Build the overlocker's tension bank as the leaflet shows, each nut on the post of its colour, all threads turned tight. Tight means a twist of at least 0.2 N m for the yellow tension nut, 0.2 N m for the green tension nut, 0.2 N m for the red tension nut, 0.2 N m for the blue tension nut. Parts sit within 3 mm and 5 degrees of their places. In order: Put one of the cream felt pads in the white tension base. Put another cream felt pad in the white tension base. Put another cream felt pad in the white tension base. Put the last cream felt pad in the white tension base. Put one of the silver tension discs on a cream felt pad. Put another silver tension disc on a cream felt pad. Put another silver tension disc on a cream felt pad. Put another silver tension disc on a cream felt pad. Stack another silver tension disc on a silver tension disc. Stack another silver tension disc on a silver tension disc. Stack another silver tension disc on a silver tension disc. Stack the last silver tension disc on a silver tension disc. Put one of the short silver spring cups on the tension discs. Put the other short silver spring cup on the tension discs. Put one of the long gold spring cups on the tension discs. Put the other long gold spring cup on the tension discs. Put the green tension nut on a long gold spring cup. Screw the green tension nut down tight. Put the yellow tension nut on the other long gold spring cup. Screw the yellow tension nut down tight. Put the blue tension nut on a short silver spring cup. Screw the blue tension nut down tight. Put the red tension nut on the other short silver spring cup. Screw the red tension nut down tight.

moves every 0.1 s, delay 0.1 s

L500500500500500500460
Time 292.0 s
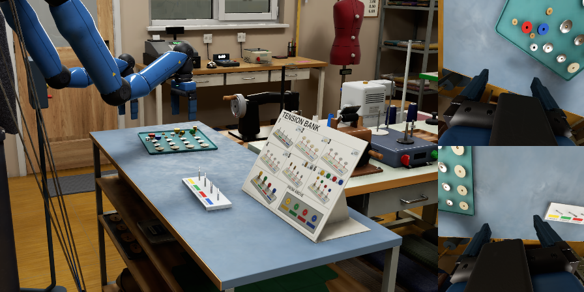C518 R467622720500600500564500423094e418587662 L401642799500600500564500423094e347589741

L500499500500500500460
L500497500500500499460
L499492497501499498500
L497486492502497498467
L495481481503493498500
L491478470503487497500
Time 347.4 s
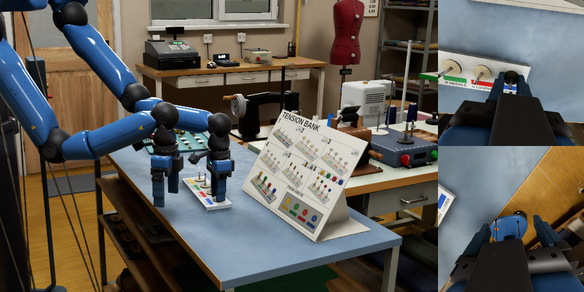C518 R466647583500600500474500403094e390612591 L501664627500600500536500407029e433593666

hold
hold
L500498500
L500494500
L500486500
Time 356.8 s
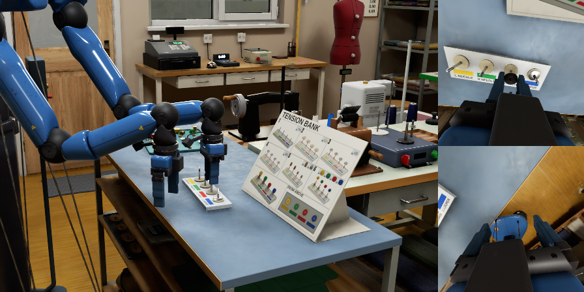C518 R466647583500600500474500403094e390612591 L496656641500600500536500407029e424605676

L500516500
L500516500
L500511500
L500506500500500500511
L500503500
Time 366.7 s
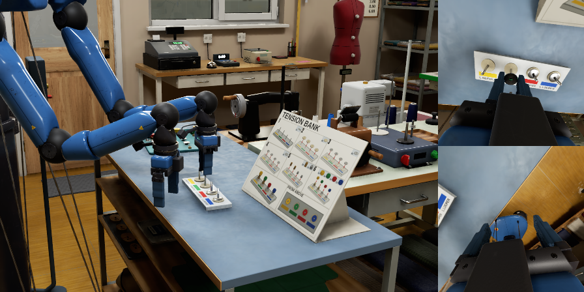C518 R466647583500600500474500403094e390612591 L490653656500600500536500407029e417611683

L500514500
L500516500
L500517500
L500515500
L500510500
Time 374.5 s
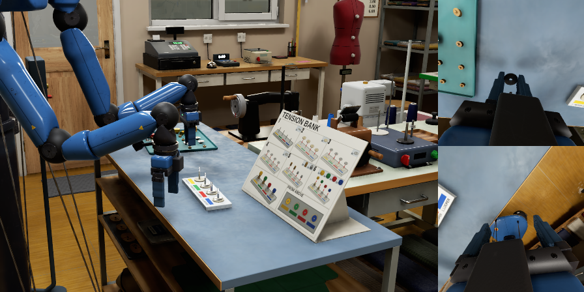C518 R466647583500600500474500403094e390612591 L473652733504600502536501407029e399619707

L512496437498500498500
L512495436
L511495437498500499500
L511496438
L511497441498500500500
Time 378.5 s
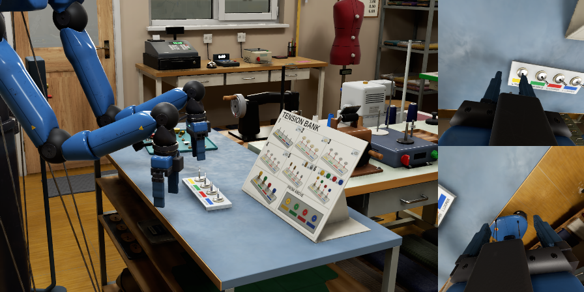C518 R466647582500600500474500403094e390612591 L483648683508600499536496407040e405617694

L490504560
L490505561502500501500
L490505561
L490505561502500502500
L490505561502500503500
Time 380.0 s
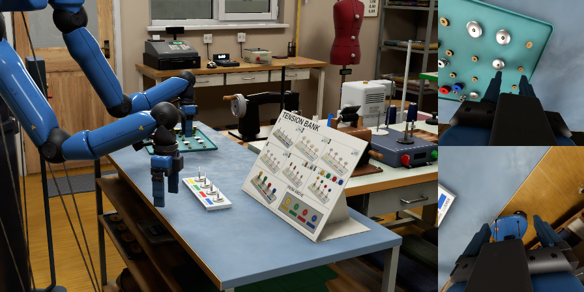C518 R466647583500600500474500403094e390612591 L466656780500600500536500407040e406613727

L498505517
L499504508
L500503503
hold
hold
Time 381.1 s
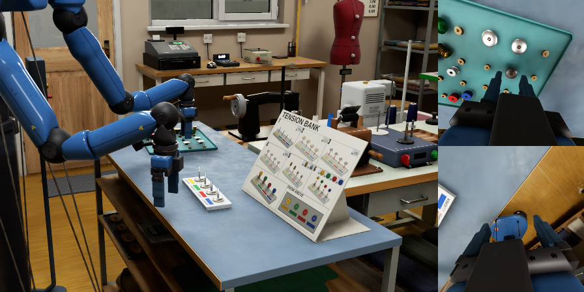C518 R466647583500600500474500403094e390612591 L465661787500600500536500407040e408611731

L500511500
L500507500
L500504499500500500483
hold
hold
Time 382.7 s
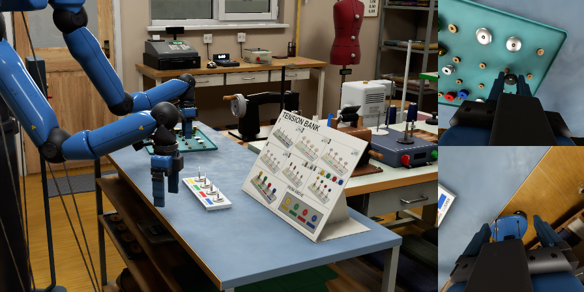C518 R466647583500600500474500403094e390612591 L466659782500600501536501407029e407611730

L511492449
L512496443
L512497441
L513497441
L513497441
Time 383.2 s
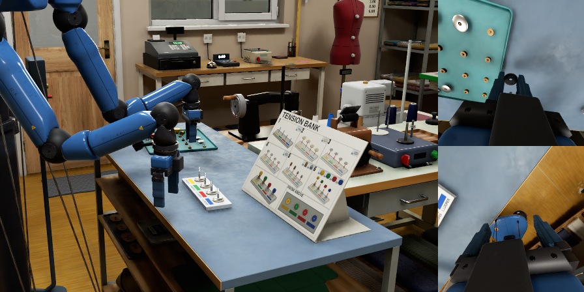C518 R466647583500600500474500403094e390612591 L473655753500600501536501407029e405616717

L513498441
L513497441
L512497440499501499500
L513497440
L514495441499500498500
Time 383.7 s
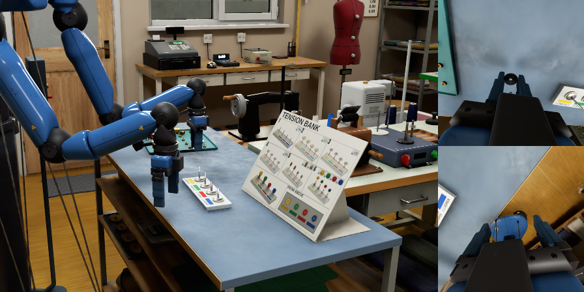C518 R466647583500600500474500403094e390612591 L480654720500600501536501407029e404618706

L514494441
L513492441499500498500
L513491441
L513493441499500500500
L513496441499500502500
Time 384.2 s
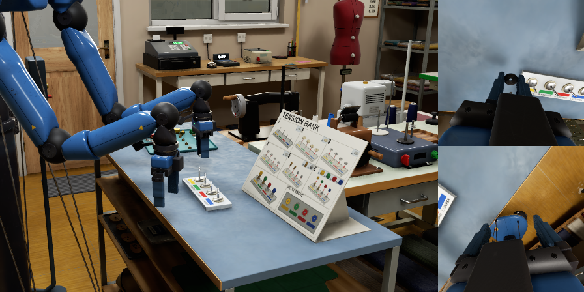C518 R466647583500600500474500403094e390612591 L487650688503600501536500407029e409616697

L513498440
L513499440499500501500
L513499441
L513499441500500500500
L512500442
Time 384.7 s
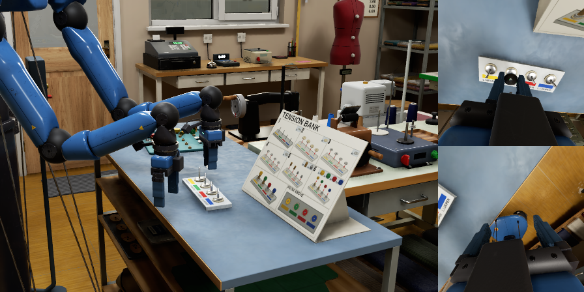C518 R466647583500600500474500403094e390612591 L495649655500600500536500407029e420609684

L512500445
L511502452499500500500
L509505461
L506508474
L504509486
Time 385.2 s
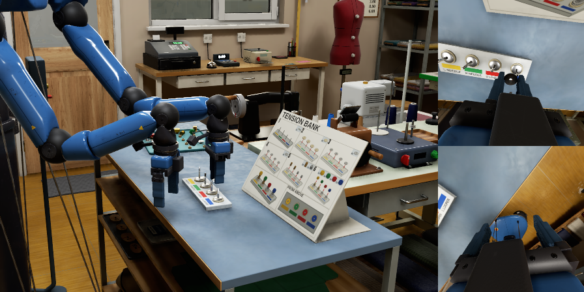C518 R466647582500600500474500403094e390612591 L500651629499600501536501407029e430597669

L502507494
L501504499
hold
hold
hold
L500502500
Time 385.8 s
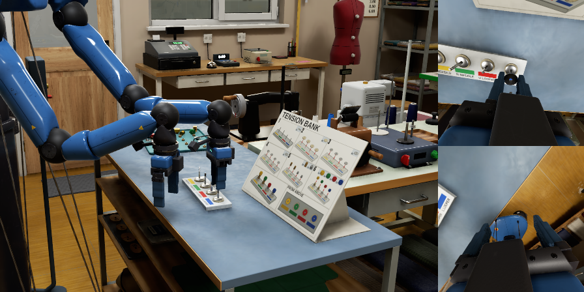C518 R466647583500600500474500403094e390612591 L501654627500600500536500407029e432595666

L500503500
L500503500
L500504500
L500507500
L500511500
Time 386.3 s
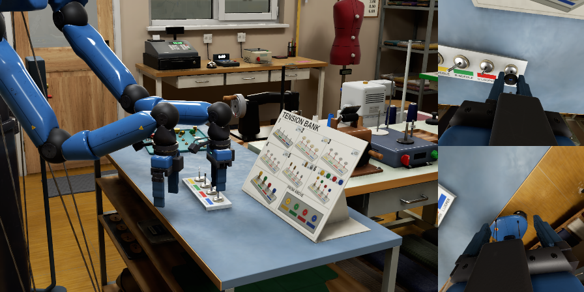C518 R466647583500600500474500403094e390612591 L501656627500600500536500407029e432594666

L500514500
L500514500
L500510500
L499506500500500500511
hold
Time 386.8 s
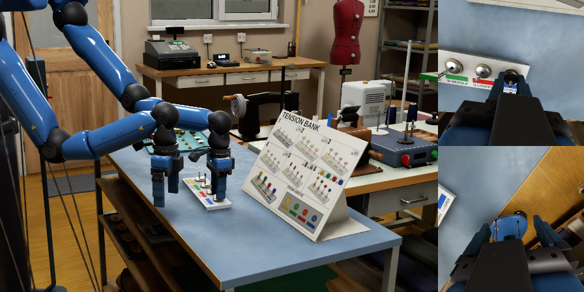C518 R466647583500600500474500403094e390612591 L501662627500600500536500407029e433594666

hold
L500500501
L500500501
hold
hold
L500497500
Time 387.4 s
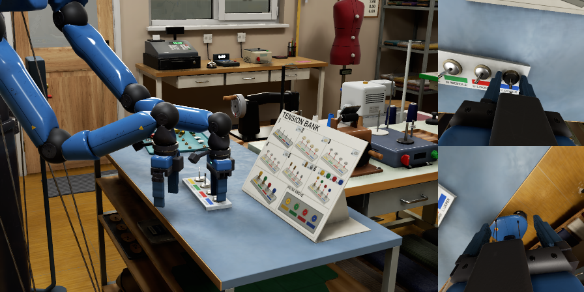C518 R466647583500600500474500403094e390612591 L501663627500600500536500407040e433594666

L500494500
L499487500
L499479502
L499472509
L498470520
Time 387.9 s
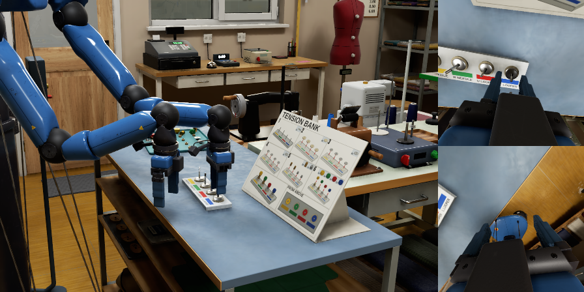C518 R466647583500600500474500403094e390612591 L501656627500600500536500407040e432595667

L495479535
L494490548
L493498557
L493502562
L492503563
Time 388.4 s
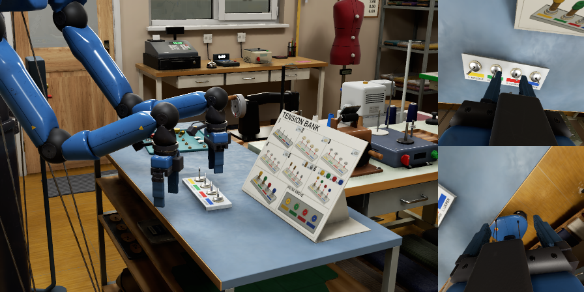C518 R466647583500600500474500403094e390612591 L498648651500600500536500407040e426604678

L492502563
L492502563
L493502563
L493504563
L492506562
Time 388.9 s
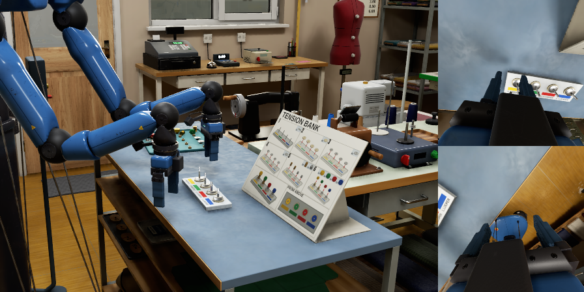C518 R466647583500600500474500403094e390612591 L494649685500600499536500407040e418612693

L492506562
L493505562
L493504562
L492503562
L492503562
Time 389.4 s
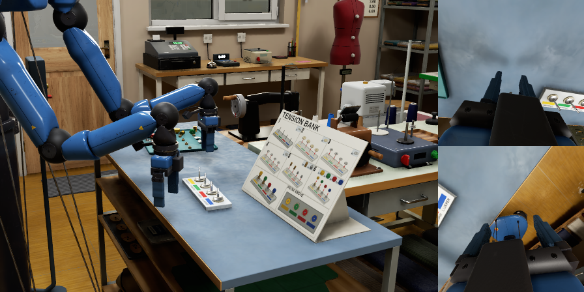C518 R466647583500600500474500403094e390612591 L489652720500600499536500407040e414614705

L493503562
L493503563
L493503562
L493503562
L493503562
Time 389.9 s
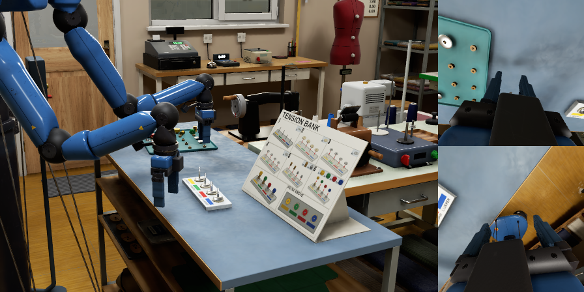C518 R466647583500600500474500403094e390612591 L485654754500600499536500407040e414612718

L493503560
L493503557
L494503550
L495503541
L497504529
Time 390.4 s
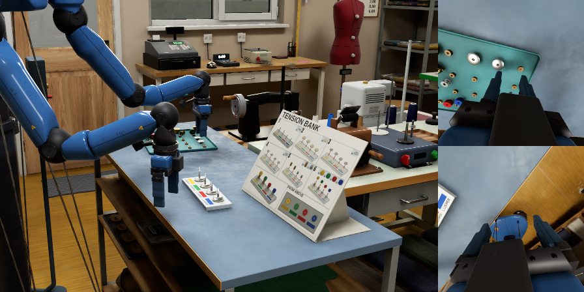C518 R466647583500600500474500403094e390612591 L481656784499600499536500407040e418604733

L499505518
L499504508
L500502502
L500501500
hold
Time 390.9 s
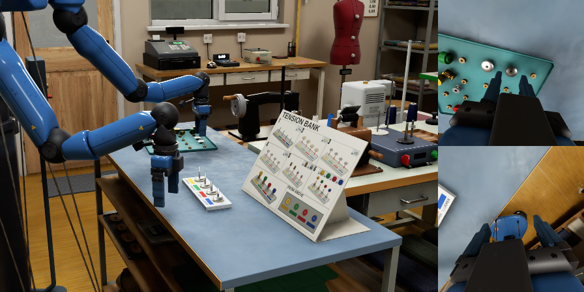C518 R466647583500600500474500403094e390612591 L480659791499600500536500407040e420600739

hold
L500501500
L500504500500500499500
L500510500
L500514500
L500514500
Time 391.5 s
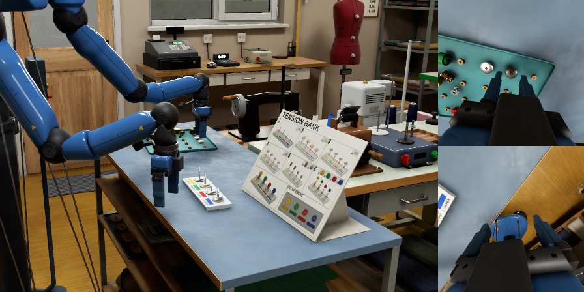C518 R466647583500600500474500403094e390612591 L480661791500600500536500407040e419601739

L500511499
L500507499
L500504500500500500483
hold
hold
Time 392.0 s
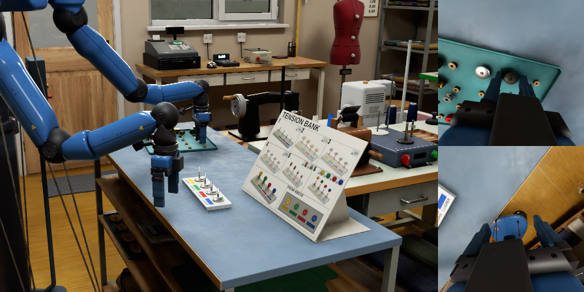C518 R466647583500600500474500403094e390612591 L480666791500600500536500407040e420600739

hold
hold
hold
hold
L500498500
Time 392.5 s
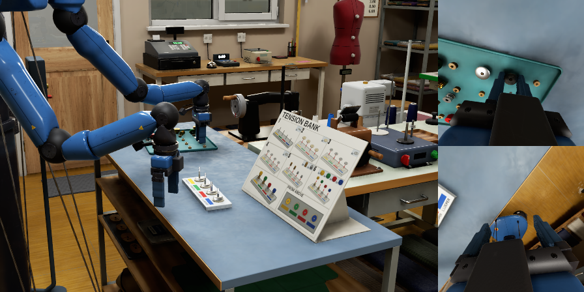C518 R466647583500600500474500403094e390612591 L480666791500600500536500407029e420600739

L500495500
L500489499
L500483496
L501480485
L502481471
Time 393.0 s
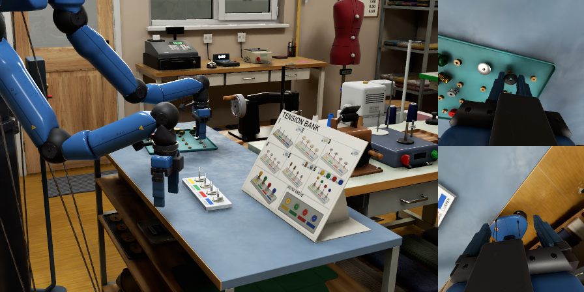C518 R466647583500600500474500403094e390612591 L480661790501600500536500407029e419601738

L503487457
L505493447
L505496441
L505497439
L505497440
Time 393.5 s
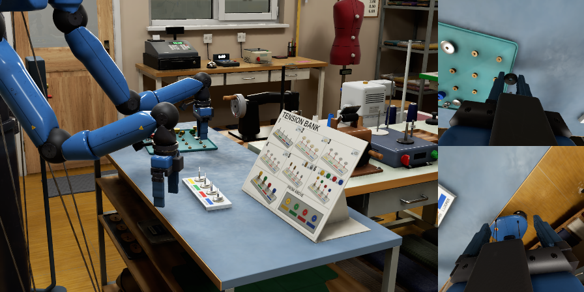C518 R466647583500600500474500403094e390612591 L483655763501600501536500407029e415609725

L506497439
L506497439
L505497439
L505497439
L505497439
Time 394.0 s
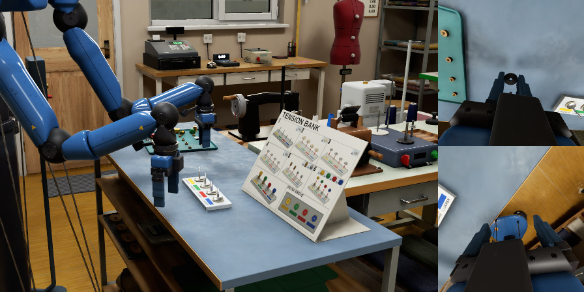C518 R466647583500600500474500403094e390612591 L486653730500600501536500407029e412614711

L506496440
L506496440
L506494440
L505492440
L505493440
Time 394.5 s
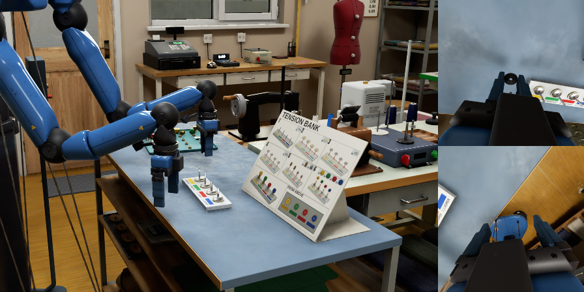C518 R466647583500600500474500403094e390612591 L490651697500600501536500407029e413615699

L506495440
L506497439
L506498440
L505500442
L505501444
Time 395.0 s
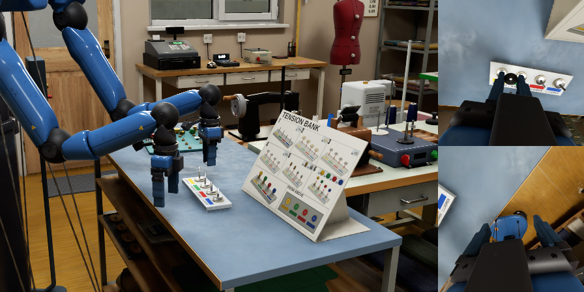C518 R466647583500600500474500403094e390612591 L493649664500600501536501407029e418611687

L504503451
L504505460
L503508473
L501509485
L500507495
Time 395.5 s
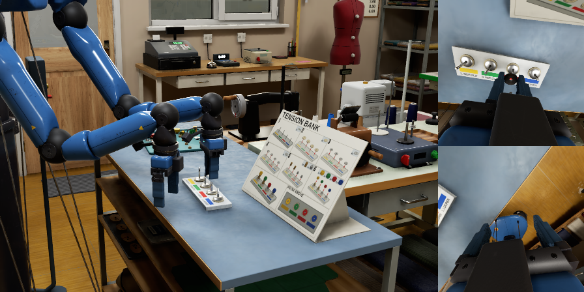C518 R466647582500600500474500403094e390612591 L496652642500600500536500407029e424605676

L500504499
hold
hold
hold
L500501500
L500503500
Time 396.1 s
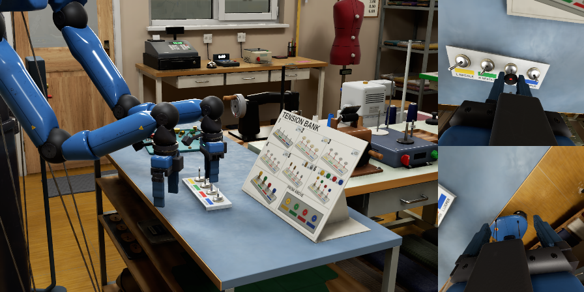C518 R466647583500600500474500403094e390612591 L496654641500600500536500407029e424605676

L500504501
L500504501
L500507500
L500511500
L500514500
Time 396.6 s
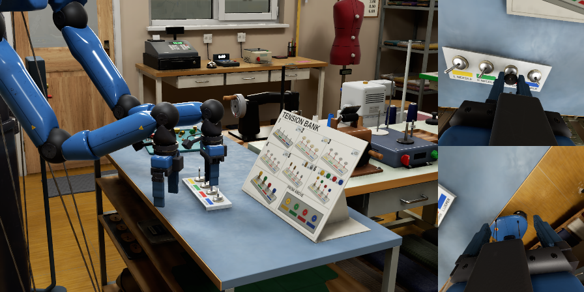C518 R466647583500600500474500403094e390612591 L496657641500600500536500407029e424605676

L500515500
L500511500
L500506500500500500511
L500502500
hold
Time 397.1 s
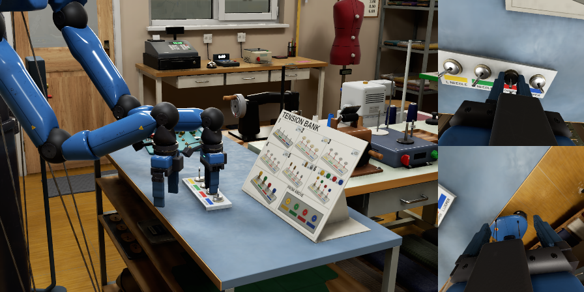C518 R466647583500600500474500403094e390612591 L496663641500600500536500407029e424605676

hold
hold
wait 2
L500498500
L500494500
L500486500
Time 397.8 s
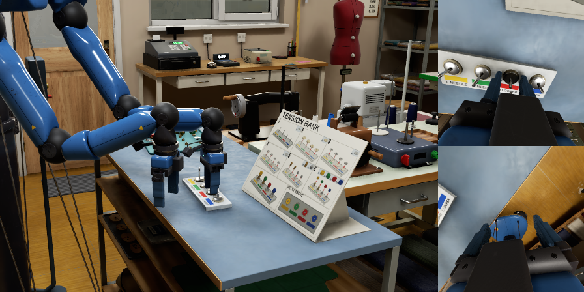C518 R466647583500600500474500403094e390612591 L496662641500600500536500407040e424605676

L499479502
L496473508
L492471517
L487478531500501499500
L482489544499501498500
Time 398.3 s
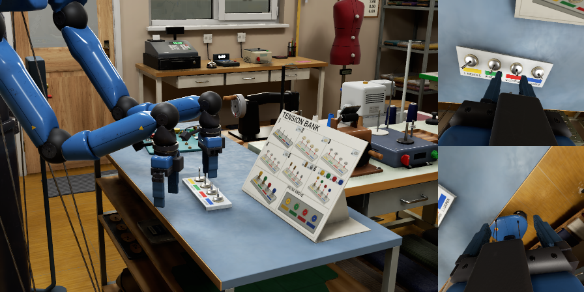C518 R466647582500600500474500403094e390612591 L494650646501600500536499407040e422606678

L478498552499502498500
L477502555500503497500
L476503557500503496500
L476502558500503496500
L476503557501503497500
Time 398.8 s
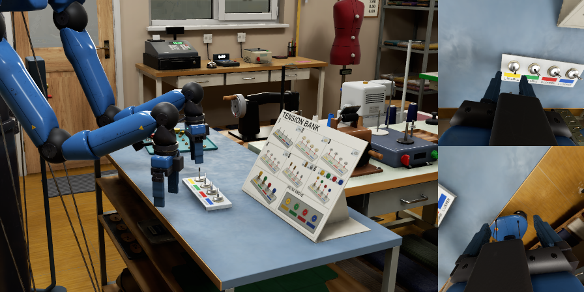C518 R466647583500600500474500403094e390612591 L481649675507600498531496405040e406617692

L476504557502504498500
L476505558503504500500
L475505559503504500500
L475505558503504500500
L475504558503503501500
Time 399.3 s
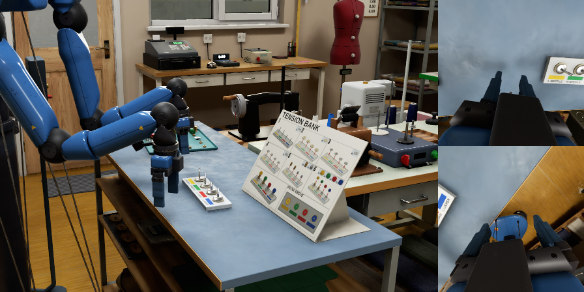C518 R466647583500600500474500403094e390612591 L468651706510599500524498403040e389622700

L475504558503503502500
L475504558503504502500
L475504558502504502500
L475504559502504502500
L475504559502504503500
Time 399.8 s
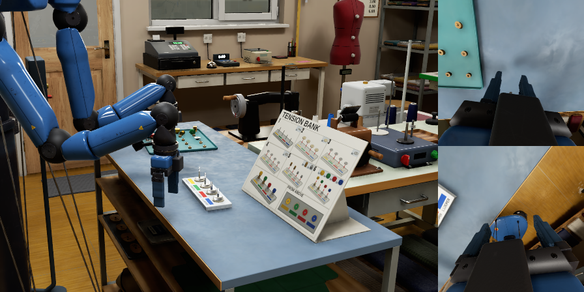C518 R466647583500600500474500403094e390612591 L454653738508600502517501402040e382623703

L474504558502503503500
L474504558501503503500
L475503558500503503500
L476503556499502503500
L477504553499501503500
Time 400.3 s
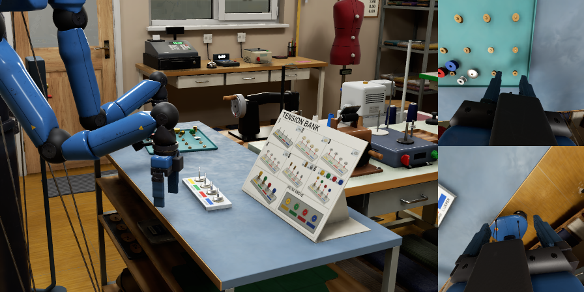C518 R466647583500600500474500403094e390612591 L440655769503600502511502401040e386622710

L479504546
L482504538500500502500
L488505527
L493505518500500501500
L496505509
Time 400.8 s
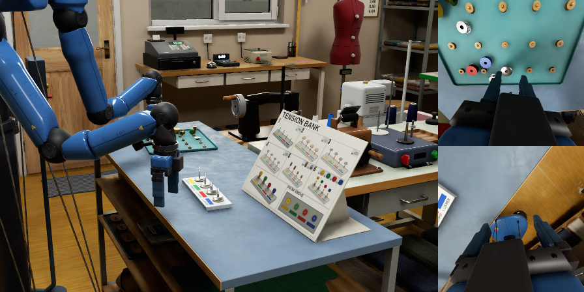C518 R466647583500600500474500403094e390612591 L430657789500600500510500401040e389619722

hold
L500501500
hold
hold
L500502500
L500505500
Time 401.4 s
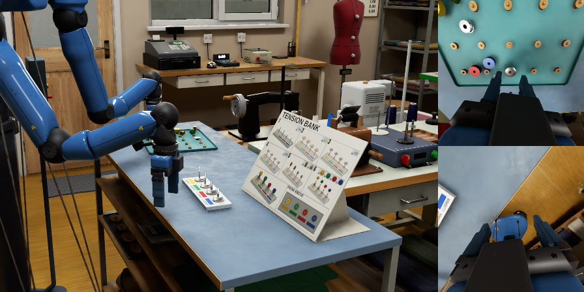C518 R466647583500600500474500403094e390612591 L430658790500600500510500401040e389618724

L500510501
L500514501
L499514501
L499511500
L500507500
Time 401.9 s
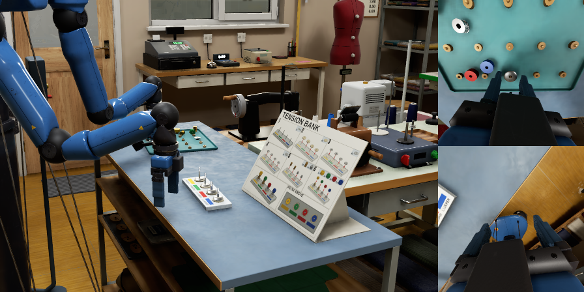C518 R466647583500600500474500403094e390612591 L430664791500600500510500401040e389619723

L500504500500500499483
hold
L500500500500500500500
hold
hold
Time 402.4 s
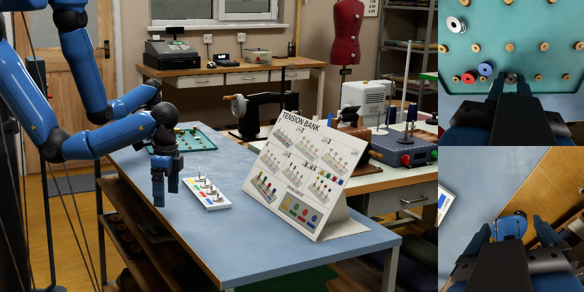C518 R466647583500600500474500403094e390612591 L430666791500600500511500401029e389619723

hold
L500499500
L500497500
L500494500
L500488499
L502482495
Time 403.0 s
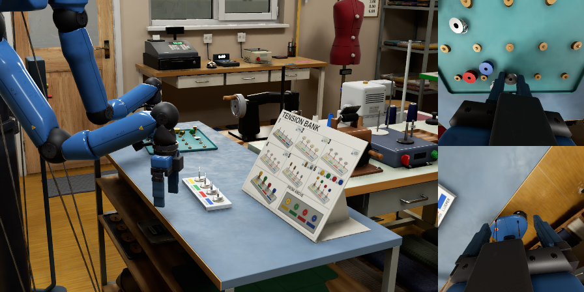C518 R466647583500600500474500403094e390612591 L430665791500600500511500401028e389619723

L508480483
L513482469
L519488456501500499500
L523493447502500498500
L525496443501500497500
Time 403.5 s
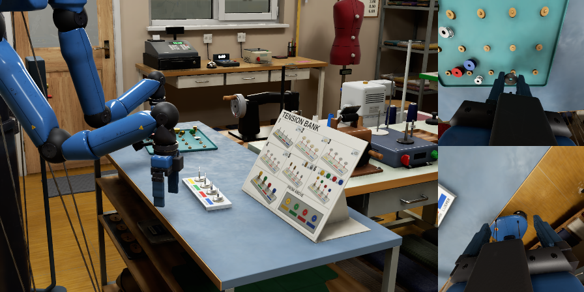C518 R466647583500600500474500403094e390612591 L437656775501600502511502401028e388620717

L525496442501500497500
L525497442500500497500
L526497441
L526497441499500498500
L526497441499500497500
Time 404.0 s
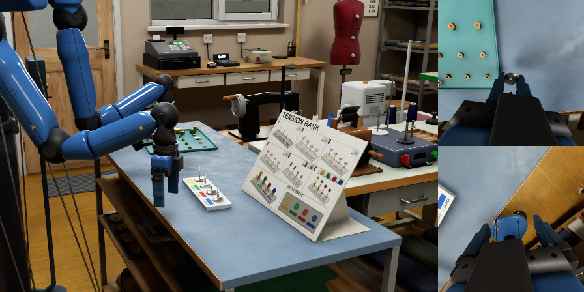C518 R466647583500600500474500403094e390612591 L452654743505600504511504401028e383622705

L526497441498500497500
L526496441497501498500
L526496440
L526496440498500500500
L526495441497500500500
